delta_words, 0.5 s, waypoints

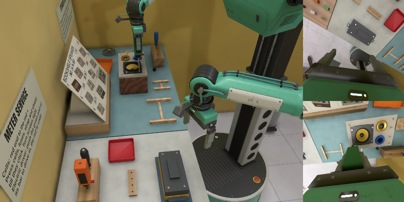R -80 659 1220, 0 100 0, -17 0 98, 42. L 141 629 575, 0 100 0, -46 0 89, 110. Base. Camera 963, -1 65 76, 100 1 0

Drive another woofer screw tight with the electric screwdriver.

R down 5 near 1 tipaway 0 close 10 L near 1 tipaway 0 B500500500
